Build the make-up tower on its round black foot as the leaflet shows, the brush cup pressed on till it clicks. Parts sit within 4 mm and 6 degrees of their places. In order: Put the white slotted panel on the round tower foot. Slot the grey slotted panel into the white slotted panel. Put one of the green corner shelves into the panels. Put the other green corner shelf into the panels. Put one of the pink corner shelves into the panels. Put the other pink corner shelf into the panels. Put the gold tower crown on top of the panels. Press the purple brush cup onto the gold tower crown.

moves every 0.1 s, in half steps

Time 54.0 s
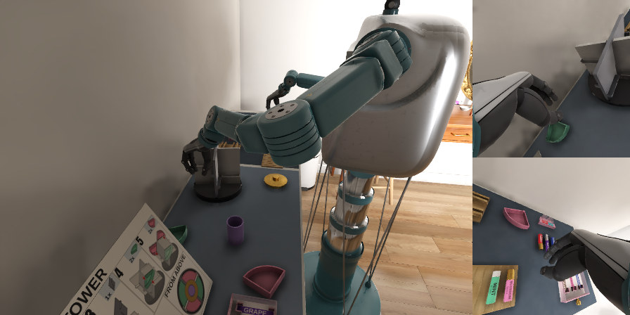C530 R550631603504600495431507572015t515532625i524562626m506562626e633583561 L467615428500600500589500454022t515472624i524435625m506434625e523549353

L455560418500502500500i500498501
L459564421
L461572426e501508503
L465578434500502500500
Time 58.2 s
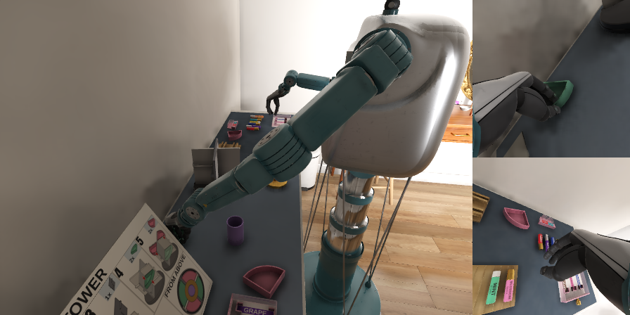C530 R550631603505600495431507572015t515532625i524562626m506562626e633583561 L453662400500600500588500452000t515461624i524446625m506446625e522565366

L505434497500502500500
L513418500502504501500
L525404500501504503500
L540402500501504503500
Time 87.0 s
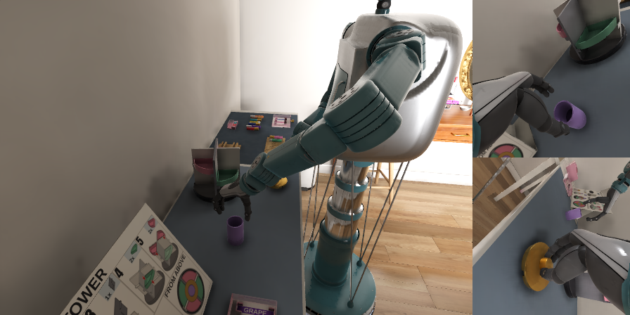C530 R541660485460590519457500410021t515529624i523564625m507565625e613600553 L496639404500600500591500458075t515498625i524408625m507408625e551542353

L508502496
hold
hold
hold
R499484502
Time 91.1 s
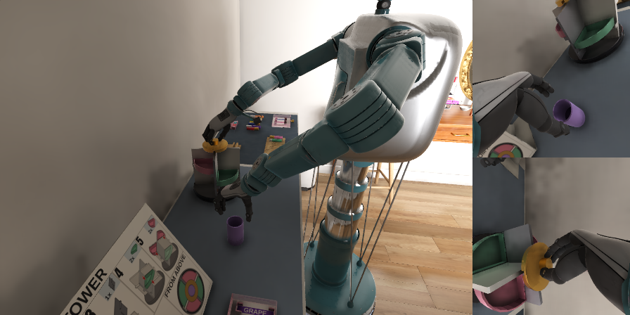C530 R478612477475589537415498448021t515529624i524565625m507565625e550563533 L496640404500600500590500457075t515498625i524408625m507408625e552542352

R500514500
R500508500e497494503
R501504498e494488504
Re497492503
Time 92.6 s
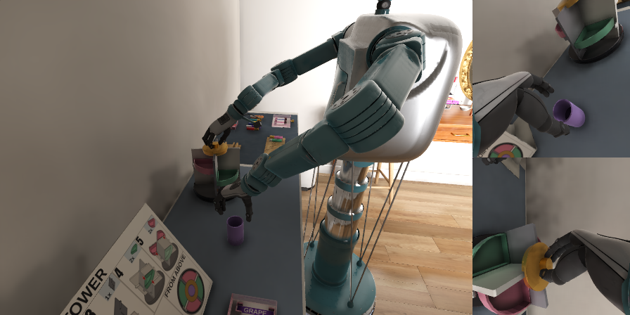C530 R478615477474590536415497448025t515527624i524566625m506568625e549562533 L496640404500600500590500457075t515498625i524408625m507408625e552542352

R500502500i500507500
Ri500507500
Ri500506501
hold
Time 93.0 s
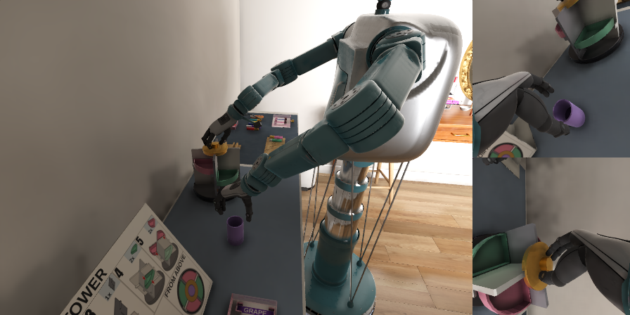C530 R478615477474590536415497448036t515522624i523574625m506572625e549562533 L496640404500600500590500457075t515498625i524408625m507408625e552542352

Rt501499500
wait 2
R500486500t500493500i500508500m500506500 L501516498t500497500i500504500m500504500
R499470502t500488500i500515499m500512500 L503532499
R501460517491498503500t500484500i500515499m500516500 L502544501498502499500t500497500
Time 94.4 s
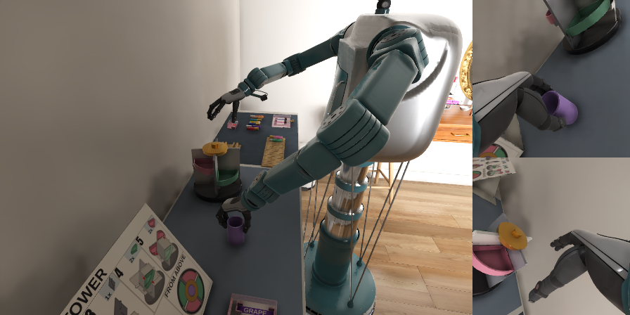C530 R484602511461592491422462450096t515488623i524605625m507606626e571561580 L497653404500600500590499457049t515485625i524421625m506421625e550551356

R516494587472496508500i500501500 Lt503463489i499517497m499516495
R512496565481496506500 Lt503464489i498518496m499517495
R507498544486498504500 L500500500t503467490i498519496
R503498524 Lt502471492i498517497m500515496
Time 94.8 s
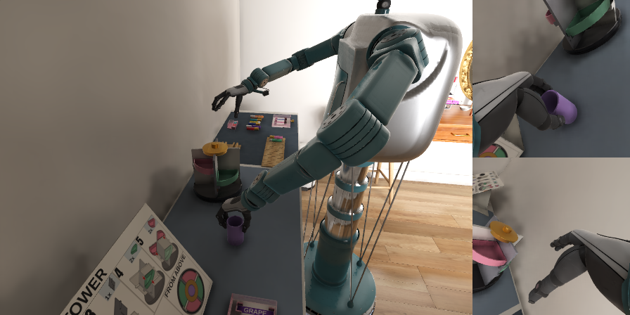C530 R487600525457587476426451455096t515487623i524605625m507606626e582557591 L497653404500600499590499457045t515482624i524421625m506422625e550551356

R501500509497500501500 Lt501477495i499513498m501511498
Lt501483497i499510499m501508499
R500500500 Lt501488498i499507499m500506499
Lt500491499i499506500m500505500
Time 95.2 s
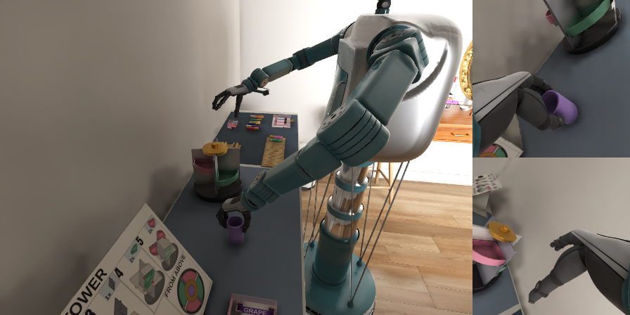C530 R487600526457587474426450455096t515487623i524604625m507606626e582557591 L497653404500600499590499457047t515483624i524421625m506421625e550551356

Lt500493499i499505499m500504499
Lt501491499i499506500m500505499
Lt501486498i499508499m500507498
L500498500t502480496i499510499m500509498
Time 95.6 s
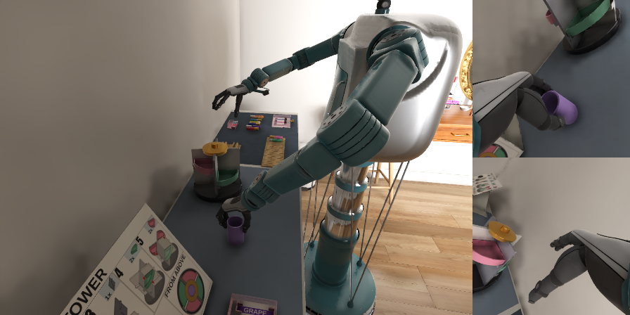C530 R487600526457587475426450455096t515487623i524604625m507606626e582557591 L497653404500600499590499457047t515484624i524422625m506422625e550551356

L500482500
L500462500
L499438504t501482497e499454485
L497422510502502501500e499442483
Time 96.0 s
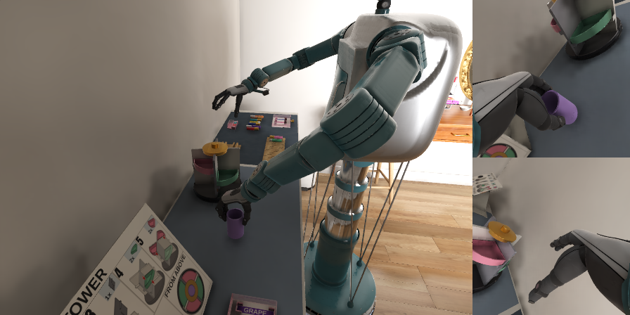C530 R487600526457587475426450455096t515487623i524604625m507606626e582557591 L496643405500600500590500456046t515483624i524422625m506422625e551546354

L493408521t501483497
L492404531500502500500t501484498i499509499m500508499
L489408545e500462494
L488414555500502500500
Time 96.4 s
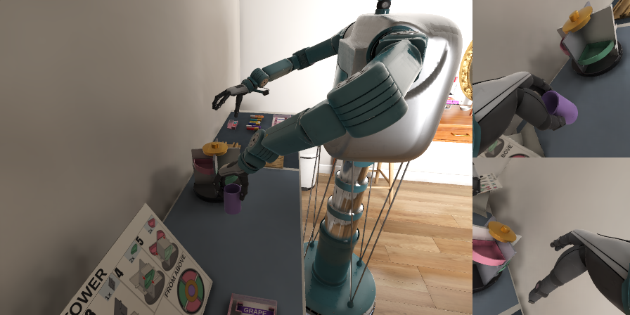C530 R487600526457587475426450455096t515487623i524604625m507606626e582557591 L494623412500600500589500455047t515484625i524422625m506422625e551535352

L484422566500504500500t501485498i499508499m500507499
L479428575t501486498i499507499m500506499
L477438583500502500500t501488498
L478446587t501489498i499506499m500505498
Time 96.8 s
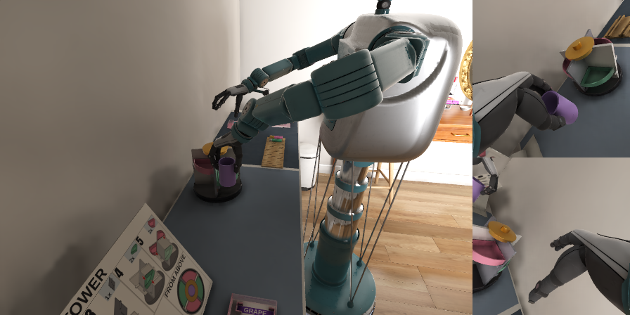C530 R487600526457587475426450455096t515487623i524604625m507606626e582557591 L490609428499600500589500454047t515484625i524422625m506422626e544530357

L476452591500502500500e445482560
L476458593t501486498i499507499e444478568
L475460595501502503500t501481497i499509499m500508499e450480570
L475462595501502503500t502478496i499511499m500510498e452482577
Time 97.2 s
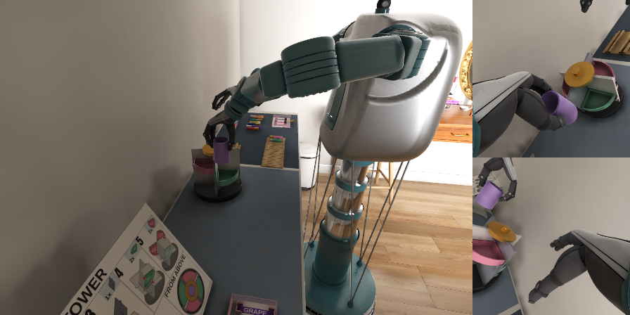C530 R487600526457587475426450455096t515487623i524604625m507606626e582557591 L485600448499600500588501452047t515484624i524422625m506422625e533526370

L475464597t502478496
L477468596500502500500t502479496
L476470593502504501500t501481496i498510498m500508498
L478480585t501483497i498509498
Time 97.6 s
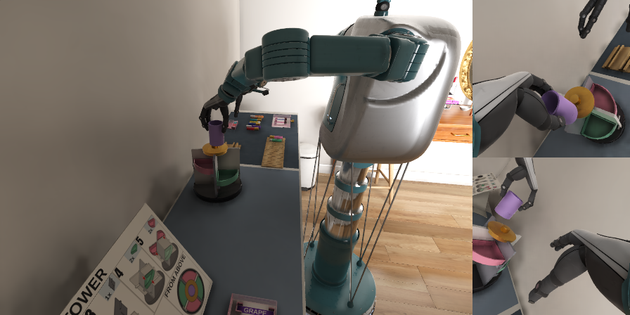C530 R487600526457587475426450455096t515487623i524604625m507606626e582558592 L480594466499600500587501451046t515483624i524422626m506422625e524523387

L484492568t501485498i499508499m500507499e482496568
L488506549
L493516527501502503500t501484497i499509499
L497524510
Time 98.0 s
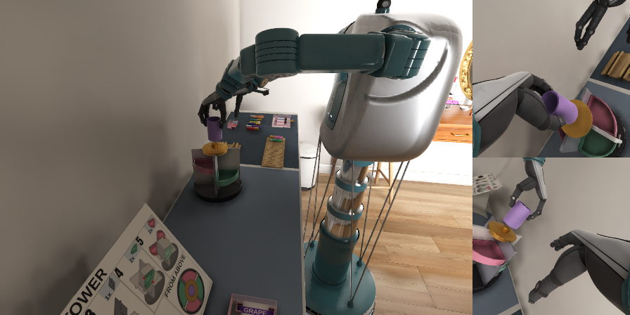C530 R487600526457587475426450455096t515487623i524604625m507606626e582557591 L478595477499600501587502450047t515484624i524422625m506422626e521524398

R500500500 L498516499
L500508500t501486498i499508499
hold
L500500500
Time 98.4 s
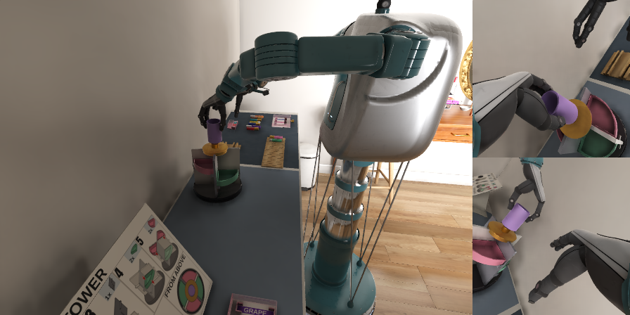C530 R487600526457587475426450455096t515487623i524604625m507606626e582557591 L477597478498600501587502450047t515484624i524422625m506422626e521525399

hold
hold
L501508496498500499500
L500516494
L499518496
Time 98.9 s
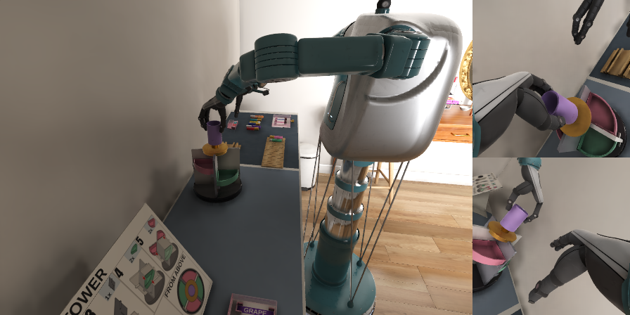C530 R487600526457587475426450455096t515487623i524604625m507606626e582557591 L477599477499600500587501450047t515484624i524422625m506422626e521526399

L501516498
L502518501
L501518503
L501510503
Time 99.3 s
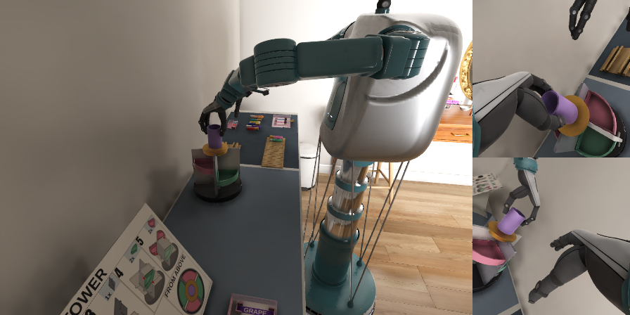C530 R487600526457587475426450455096t515487623i524604625m507606626e582557591 L477603477499600500587501450047t515484624i524422625m506422626e521529399

hold
hold
L500508500t502473494i498515498m500513497
L500516500t504457485i497523495m500521493
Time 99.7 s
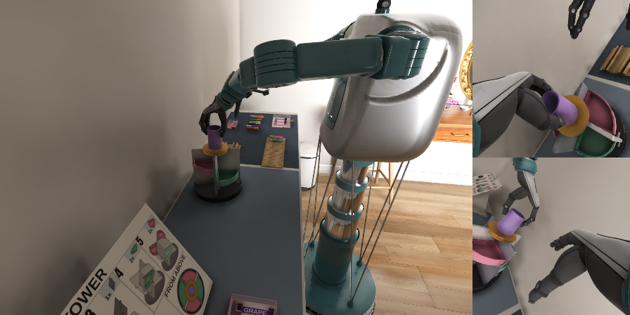C530 R487600526457587475426450455096t515487623i524604625m507606626e582557591 L477604477498600500587501450046t515483624i524422625m506422625e521529399

L500520500t506449478i497528492m500525490
L500524500t506448477i497528492m500525490
L500532500t506449478
L500538500t506448477i497527493m499525491
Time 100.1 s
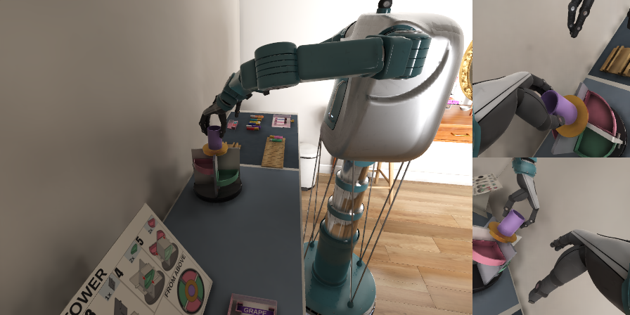C530 R488600526457587475426450455096t515487623i524604625m507606626e582557591 L477604477498600501587503450045t514483624i524423625m507423624e521531400

L501544498
L503546497
L504548495
hold
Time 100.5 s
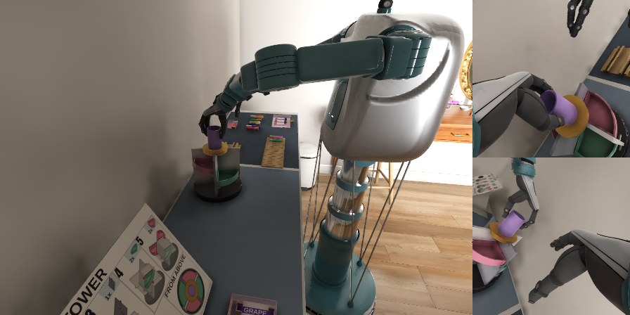C530 R488600526457587475426450455096t515487623i524604625m507606626e582557591 L477605478496600501586504450044t514483624i524424625m506424624e521532400

L502546494
hold
hold
L504536495e498508506
L504524495e499500504
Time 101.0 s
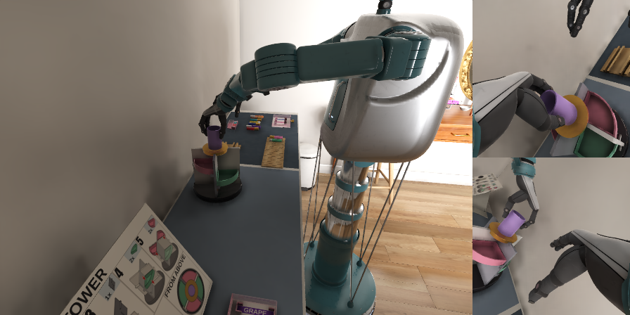C530 R488600526457587475426450455096t515487623i524604625m507606626e582557591 L477605478497600501587504450044t514484624i524424625m506424624e521531400

L504514495
L504504495
L504496495
L503490497
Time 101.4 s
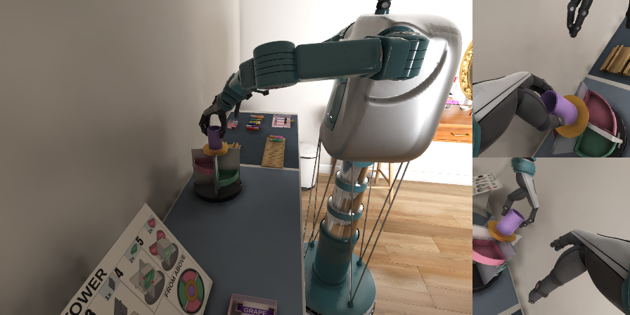C530 R487600526457587475426450455096t515487623i524604625m507606626e582557591 L478604477498600500587502450045t514483624i524424625m506423624e521530400

L500490500
L500492500
L500494500
hold
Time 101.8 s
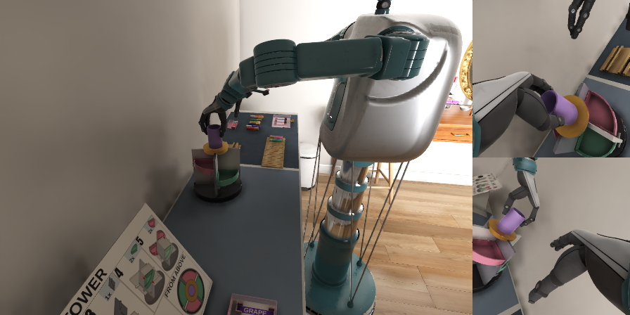C530 R487600526457587475426450455096t515487623i524604625m507606626e582557591 L477603477498600500587502450045t514483624i524424625m506423624e521529399

hold
hold
L502506501
L501514503t505459486i498520495m500519494
Lt501485498i499507499m500507499
